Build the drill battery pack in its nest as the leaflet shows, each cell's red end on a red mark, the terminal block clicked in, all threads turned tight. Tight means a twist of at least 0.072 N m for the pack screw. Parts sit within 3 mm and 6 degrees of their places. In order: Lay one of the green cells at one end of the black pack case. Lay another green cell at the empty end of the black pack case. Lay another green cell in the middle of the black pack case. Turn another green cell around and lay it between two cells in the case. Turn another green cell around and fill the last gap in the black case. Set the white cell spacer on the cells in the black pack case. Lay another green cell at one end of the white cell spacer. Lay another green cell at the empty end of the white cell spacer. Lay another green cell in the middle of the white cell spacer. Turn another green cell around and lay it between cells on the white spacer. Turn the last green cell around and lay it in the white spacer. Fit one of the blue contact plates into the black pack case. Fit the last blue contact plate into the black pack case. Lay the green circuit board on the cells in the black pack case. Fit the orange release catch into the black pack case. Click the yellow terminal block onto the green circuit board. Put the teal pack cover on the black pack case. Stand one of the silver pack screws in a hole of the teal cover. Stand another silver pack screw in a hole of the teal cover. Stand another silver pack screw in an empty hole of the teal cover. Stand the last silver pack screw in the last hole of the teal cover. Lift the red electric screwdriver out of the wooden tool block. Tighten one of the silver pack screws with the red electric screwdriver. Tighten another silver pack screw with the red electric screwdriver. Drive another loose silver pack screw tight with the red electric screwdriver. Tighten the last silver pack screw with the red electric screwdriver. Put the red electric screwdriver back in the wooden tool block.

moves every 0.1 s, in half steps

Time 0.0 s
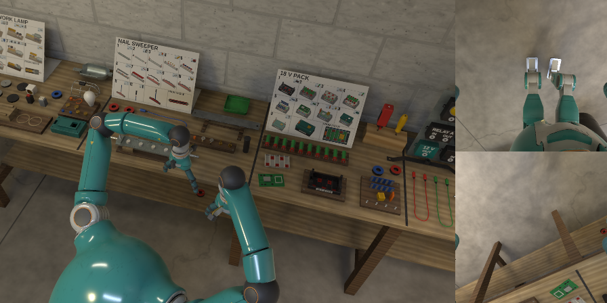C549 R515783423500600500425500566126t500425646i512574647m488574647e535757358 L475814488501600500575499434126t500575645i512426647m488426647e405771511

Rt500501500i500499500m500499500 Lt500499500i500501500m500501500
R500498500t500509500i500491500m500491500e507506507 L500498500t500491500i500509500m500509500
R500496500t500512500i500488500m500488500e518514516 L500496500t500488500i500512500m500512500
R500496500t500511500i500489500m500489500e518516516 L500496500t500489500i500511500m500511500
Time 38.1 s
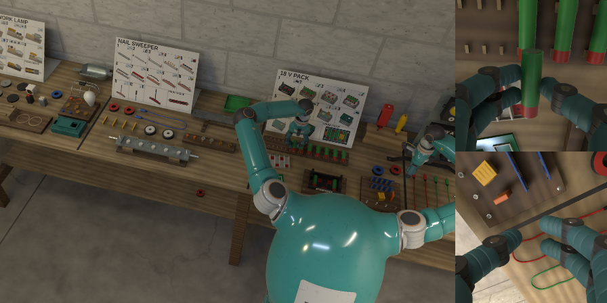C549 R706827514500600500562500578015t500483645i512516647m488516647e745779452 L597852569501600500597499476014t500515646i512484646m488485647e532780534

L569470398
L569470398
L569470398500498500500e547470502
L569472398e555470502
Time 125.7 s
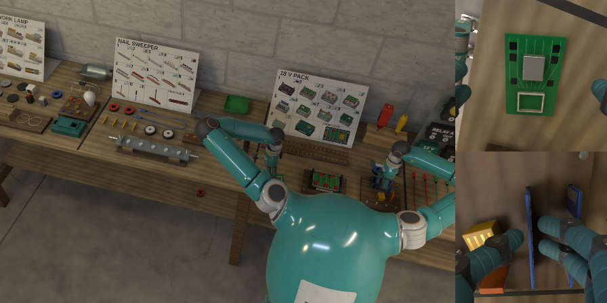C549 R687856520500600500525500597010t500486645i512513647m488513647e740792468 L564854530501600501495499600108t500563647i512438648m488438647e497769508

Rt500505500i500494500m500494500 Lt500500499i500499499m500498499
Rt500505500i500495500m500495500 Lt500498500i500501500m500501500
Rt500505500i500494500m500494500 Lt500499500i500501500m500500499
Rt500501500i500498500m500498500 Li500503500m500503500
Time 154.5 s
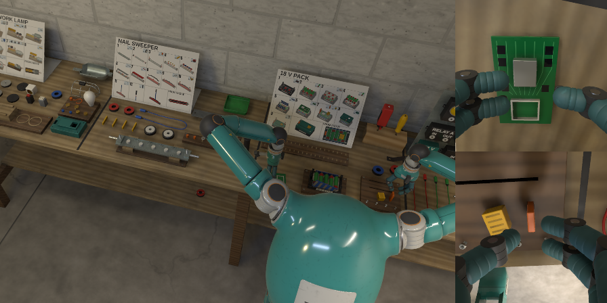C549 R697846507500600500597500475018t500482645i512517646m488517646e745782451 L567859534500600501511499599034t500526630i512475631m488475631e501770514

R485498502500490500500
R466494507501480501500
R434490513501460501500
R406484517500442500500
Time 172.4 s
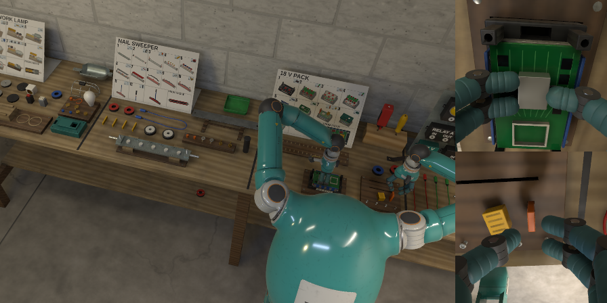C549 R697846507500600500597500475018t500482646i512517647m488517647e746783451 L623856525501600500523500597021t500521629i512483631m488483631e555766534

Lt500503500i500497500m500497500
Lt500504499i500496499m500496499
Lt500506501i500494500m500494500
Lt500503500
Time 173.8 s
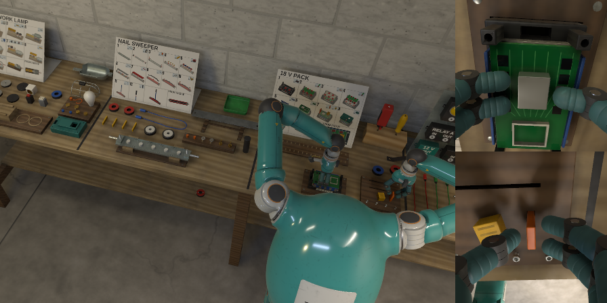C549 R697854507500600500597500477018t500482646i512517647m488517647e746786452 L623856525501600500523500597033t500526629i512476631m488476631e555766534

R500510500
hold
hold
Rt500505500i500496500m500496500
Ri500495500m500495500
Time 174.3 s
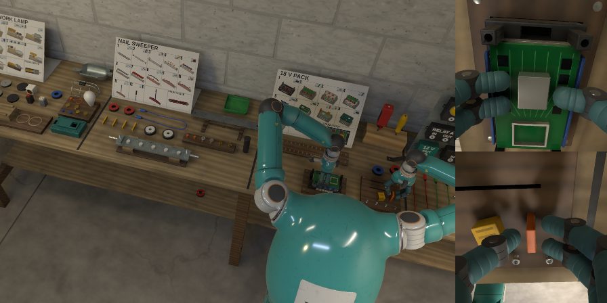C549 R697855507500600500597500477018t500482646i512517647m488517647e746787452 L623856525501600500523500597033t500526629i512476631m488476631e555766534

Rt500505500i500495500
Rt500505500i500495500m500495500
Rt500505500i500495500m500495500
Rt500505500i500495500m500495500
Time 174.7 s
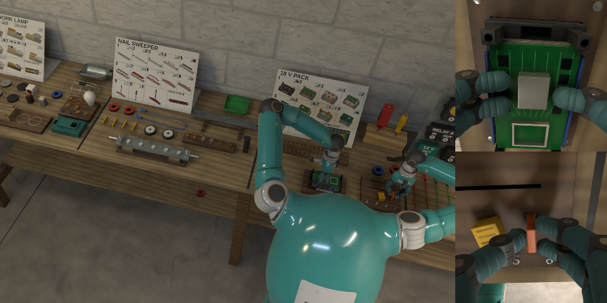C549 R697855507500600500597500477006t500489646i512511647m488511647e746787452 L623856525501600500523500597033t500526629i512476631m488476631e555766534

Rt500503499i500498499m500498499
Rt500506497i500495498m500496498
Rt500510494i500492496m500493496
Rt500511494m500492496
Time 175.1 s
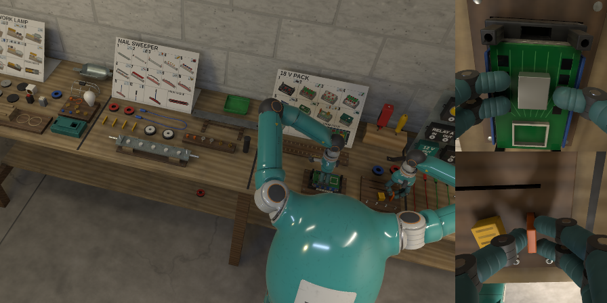C549 R697855507500600500597500477003t500490645i512510647m488510646e746787452 L623856525501600500523500597033t500526629i512476631m488476631e555766534

Rt500511495i500491496m500491497
hold
Rm500492497
hold
hold
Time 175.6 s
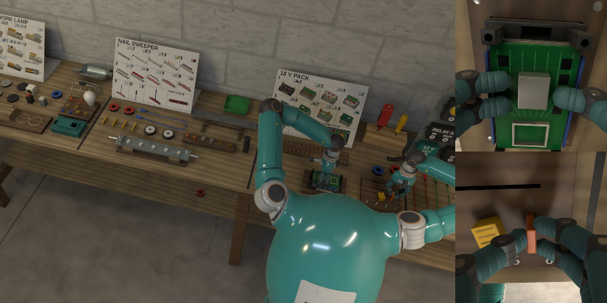C549 R697855507500600500597500477003t500490645i512510647m488510646e746787452 L623856525501600500523500597033t500526629i512476631m488476631e555766534

R500486500 L496488499
R499468499 L487472499500502500500
R494450500e497474497 L462460503500506500500
R486440503 L432454506500512500500
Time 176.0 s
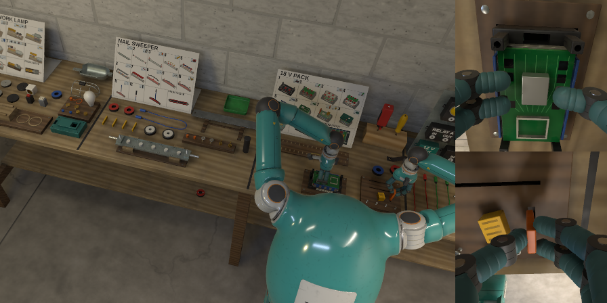C549 R697850507500600500597500477003t500490645i512510647m488510646e746784451 L621852525501600500524500597033t500526629i512476631m488476631e550764532

R469444507 L403452508500516500500
R448460512499500499500 L386452509500520500500e375480458
R427478517 L379454508500522500500e370488446
R410492521 L379454508500520503500e373498437
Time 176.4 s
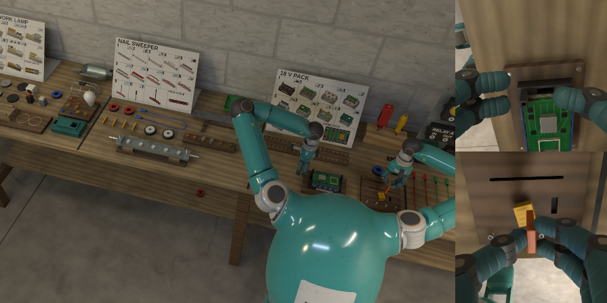C549 R686839510500600500597500477003t500490645i512510647m488510646e742782461 L596840527502600500538499592033t500526629i512476631m488476631e523760524

R392496526500500497500 L379452511500520503500e379506427
R381498529 L380454509500520503500e386516420
R374496531500502500500 L387454508500520500500e400522416
R374498528500502500500 L401462507500518500500
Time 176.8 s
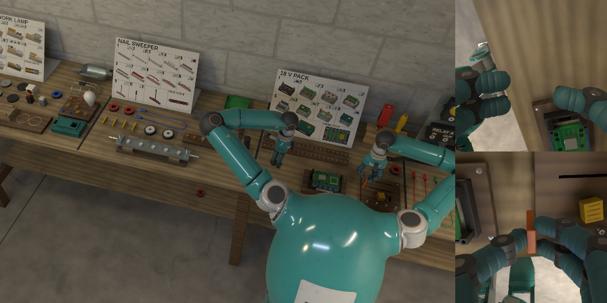C549 R661839516502600499597498477003t500490645i512510647m488510646e727783485 L570830529502600501551499586033t500526629i512476631m488476631e498763506

R375498526 L429472506500514503500
R375498529500500500500 L458482505500508503500
R378498529499502499500 L482492502
R379498528
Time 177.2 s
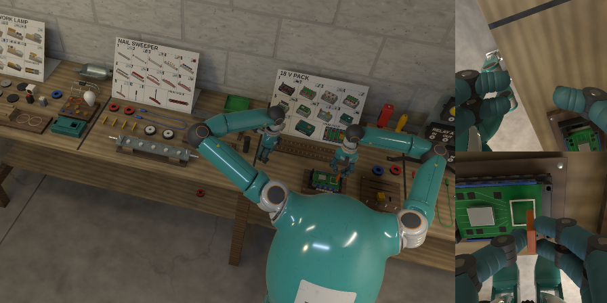C549 R634838522503600498597496476003t500490645i512510647m488510646e704784503 L559826530501600501557499582033t500526629i512476631m488476631e491766498

R386498526501500499500e390490540
R405502521
R435508514
R466516507
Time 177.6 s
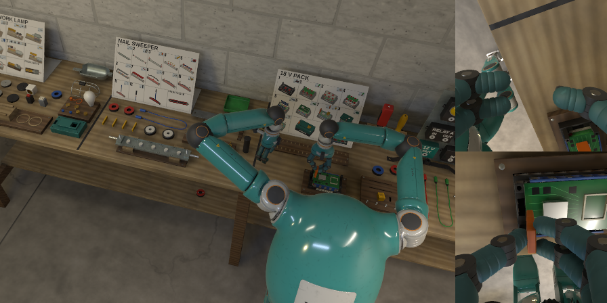C549 R615838527505600499597495476003t500490645i512510647m488510646e683783509 L559826530501600501557499582033t500526629i512476631m488476631e491766498

R489510503 L501500501
hold
hold
hold
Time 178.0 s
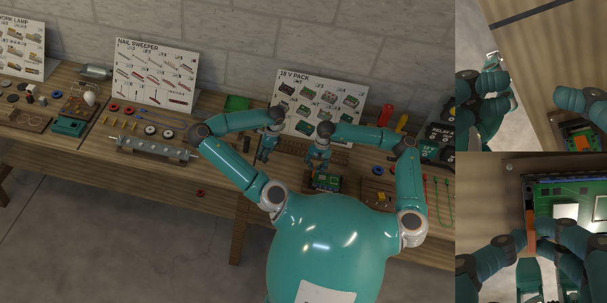C549 R612840527504600499597496476003t500490645i512510647m488510646e682783510 L559826530501600501557499582033t500526629i512476631m488476631e491766498

R502508504
R503518506500498503500
R503524506
R503522503
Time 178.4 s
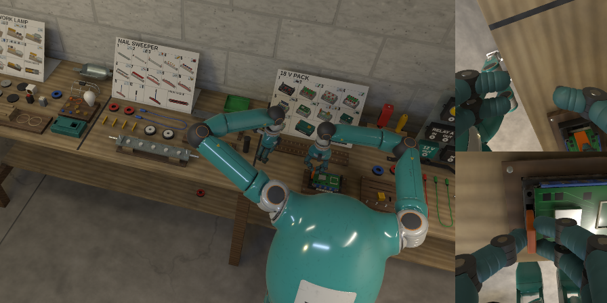C549 R613843528503600499597497476003t500490645i512510647m488510646e683786510 L559826530501600501557499582033t500526629i512476631m488476631e491766498

R500514500
hold
hold
hold
R500504500500502500500
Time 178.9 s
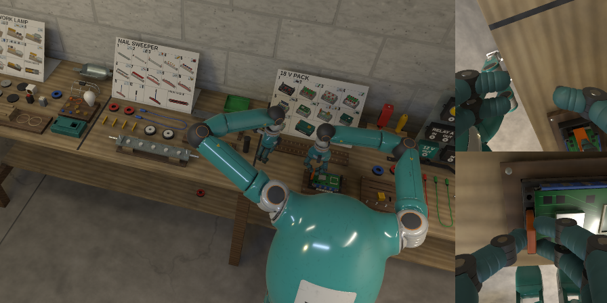C549 R613845528503600499597497477003t500490645i512510647m488510646e683787510 L559826530501600501557499582033t500526629i512476631m488476631e491766498

R499508499500504500500
R499508499
R500504500
R500506500
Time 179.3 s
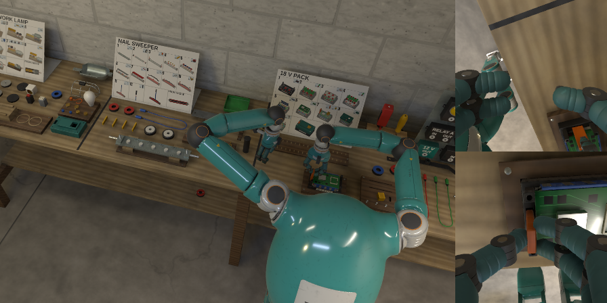C549 R613846528503600499597497475003t500490645i512510647m488510646e683787510 L559826530501600501557499582033t500526629i512476631m488476631e491766498

R500510500
hold
hold
R500496500
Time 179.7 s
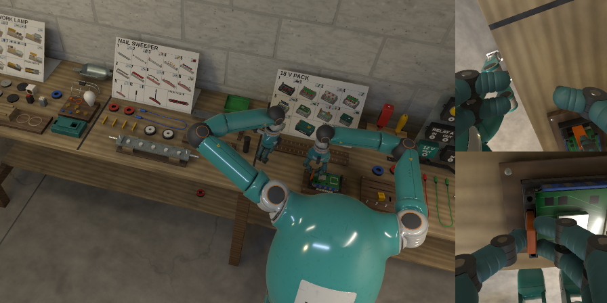C549 R613847528503600499597497475003t500490645i512510646m488510646e683788510 L559826530501600501557499582033t500526629i512476631m488476631e491766498

R500490500
R500490500
hold
hold
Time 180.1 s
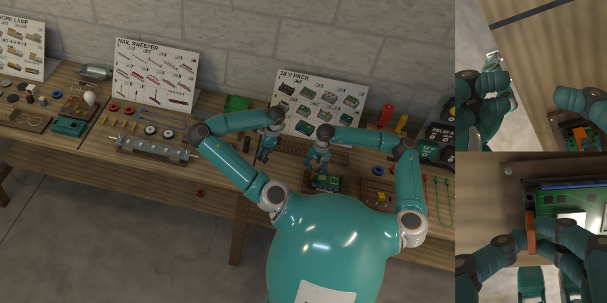C549 R613846528503600499597497475003t500490645i512510646m488510646e683787510 L559826530501600501557499582033t500526629i512476631m488476631e491766498

hold
R501502501500498500500
R501504501500496500500
hold
R500502500
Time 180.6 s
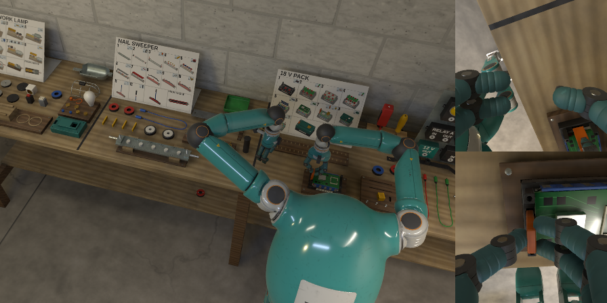C549 R613846529503600499597497477003t500490645i512510646m488510646e683787510 L559826530501600501557499582033t500526629i512476631m488476631e491766498

R500506500
R500510500
hold
R500502500
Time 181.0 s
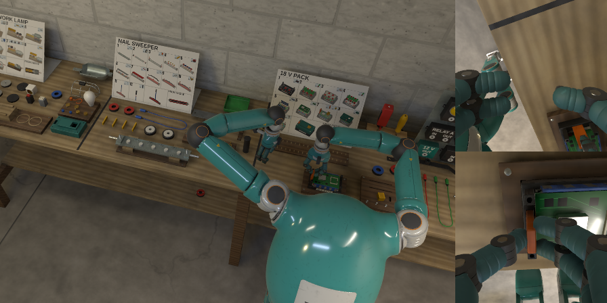C549 R613847529503600499597497477003t500490645i512510646m488510646e683788510 L559826530501600501557499582033t500526629i512476631m488476631e491766498

hold
hold
R500508500
R500514500
R500514500
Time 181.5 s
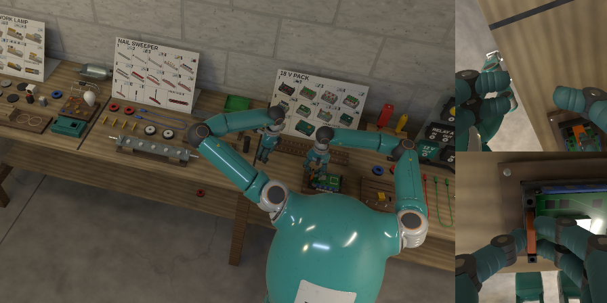C549 R613849529503600499597497477003t500490645i512510646m488510646e683789510 L559826530501600501557499582033t500526629i512476631m488476631e491766498

R500508500t500508497i500493498m500494498
R500506500t500503499i500498499m500498499
Rt500499500i500501500m500501500
R500502500t500498500i500502500m500502500
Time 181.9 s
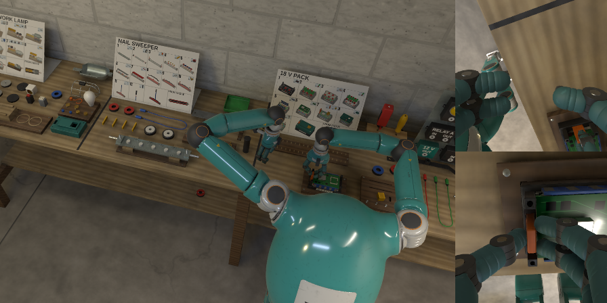C549 R613850529503600499597497477006t500488646i512511647m488511647e683790510 L559826530501600501557499582033t500526629i512476631m488476631e491766498

Rt500497500i500503500m500503500
Rt500496500i500504500m500504500
Rt500495500i500504500m500505500
hold
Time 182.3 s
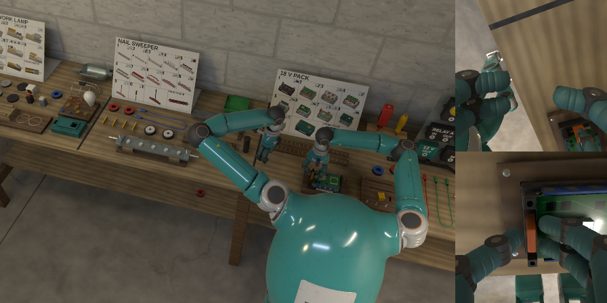C549 R613850529503600499597497477014t500484646i512515647m488515647e683790510 L559826530501600501557499582033t500526629i512476631m488476631e491766498

Ri500502500
hold
R500490500
R500476500
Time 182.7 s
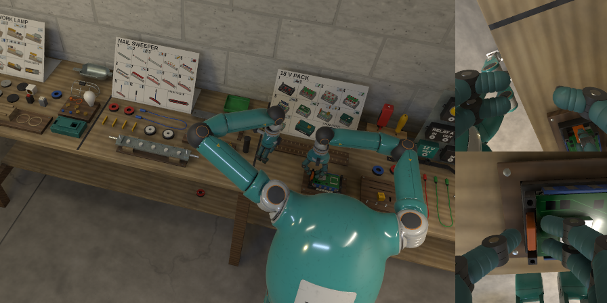C549 R613849529503600499597497477017t500482646i512517647m488517647e683789510 L559826530501600501557499582033t500526629i512476631m488476631e491766498

R507464498
R518456495500498500500t500499500i500501500m500501500
R536464490500496500500t500491500i500509500m500509500
R556482486500496500500
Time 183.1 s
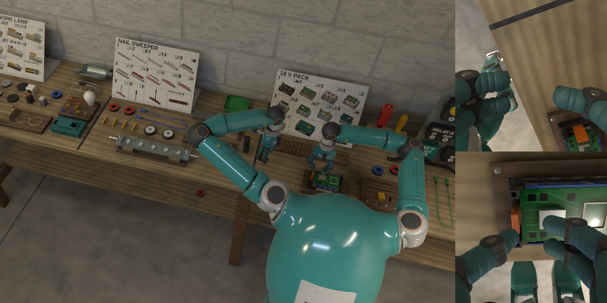C549 R618841527503600500598497478025t500478646i512520647m488521647e687785509 L559826530501600501557499582033t500526629i512476631m488476631e491766498

R577498481500494500500m500507500
R597508475499492501500
R609516470499490501500
R616518468500490500500e609506440
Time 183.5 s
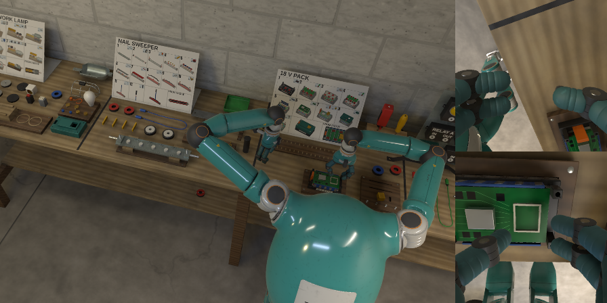C549 R640843521502600500599498484035t500474646i512525647m488525647e707786501 L559826530501600501557499582033t500526629i512476631m488476631e491766498

R618518467500490500500e607502428
R619518468500490500500e600502418
R618518470500490500500
R616518468499490501500
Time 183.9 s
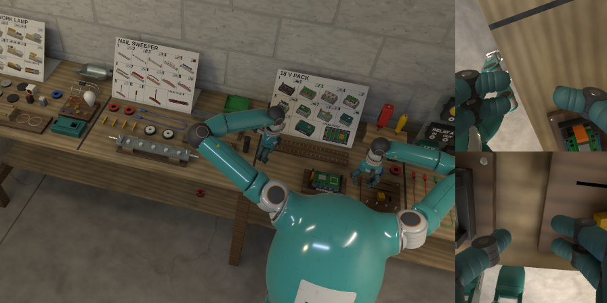C549 R666847514501600500600499492035t500474646i512525647m488525647e729787483 L559826530501600501557499582033t500526629i512476631m488476631e491766498

R609516470499492501500
R598516473500492500500
R573512480500494500500
R546506488500496500500
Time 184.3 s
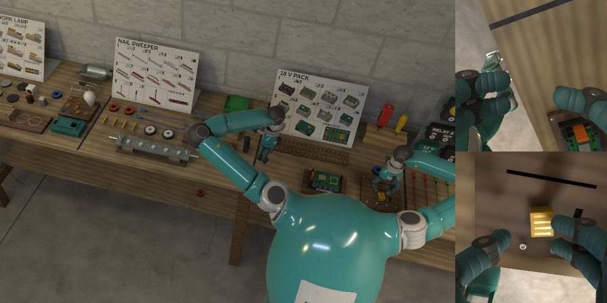C549 R684850509500600500600500497035t500474646i512526647m488525647e742787463 L559826530501600501557499582033t500526629i512476631m488476631e491766498

R524504495
hold
hold
R500516500
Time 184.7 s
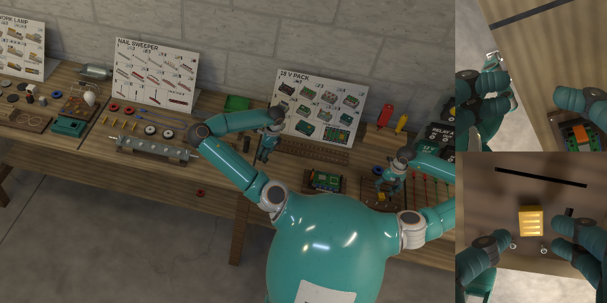C549 R686851508500600500600500498035t500474646i512526647m488525647e743787460 L559826530501600501557499582033t500526629i512476631m488476631e491766498

R503532500
R503540500
R500536500e499508504
R500524500
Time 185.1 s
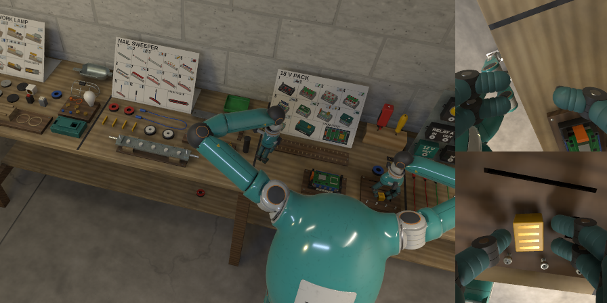C549 R687859508500600500600500498035t500474646i512526647m488525647e743789461 L559826530501600501557499582033t500526629i512476631m488476631e491766498

R499508501
hold
R500500500
Rt500505500i500495500m500496500
Ri500494500m500495500
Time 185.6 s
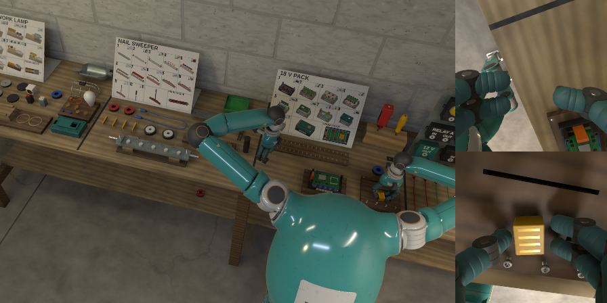C549 R687859508500600500600500498031t500476646i512524647m488524647e743789461 L559826530501600501557499582033t500526629i512476631m488476631e491766498

Rt500506500m500495500
Rt500506500i500494500m500495500
Rt500506500i500494500m500495500
Rt500500499i500499500m500498500
